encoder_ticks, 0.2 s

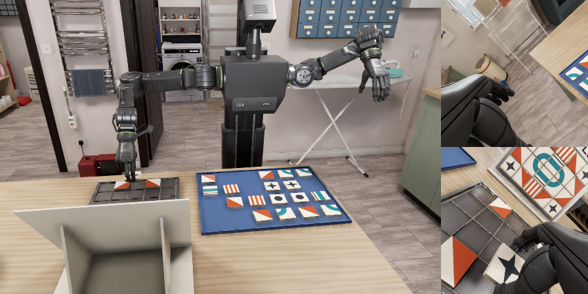R joints 110 102 -119 109 76 -46 12, 423 -489 930, -1 1 -100, 100 -1 -1, 46, tips 12 10 105, 20 68 106, 6 68 105, -8 35 48, -18 35 43. L joints 9 112 18 123 100 -70 41, 417 323 1187, 0 0 -100, -100 -1 0, 81, tips 13 10 103, 18 -89 104, 3 -90 105, -11 -90 102, -24 -88 86. Torso joints 717. Base. Camera 1355 -296 1475, -89 11 -44, 12 99 0
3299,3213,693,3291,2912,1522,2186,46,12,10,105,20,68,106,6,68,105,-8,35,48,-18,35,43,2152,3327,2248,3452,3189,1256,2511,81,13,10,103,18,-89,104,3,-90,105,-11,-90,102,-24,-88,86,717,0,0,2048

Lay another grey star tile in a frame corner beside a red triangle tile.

3293,3223,703,3141,3064,1539,1958,31,13,22,104,19,62,105,5,62,104,-8,34,48,-17,34,44,2151,3327,2248,3451,3189,1257,2511,81,13,10,103,18,-89,104,3,-90,105,-11,-90,102,-24,-88,86,717,0,0,2048
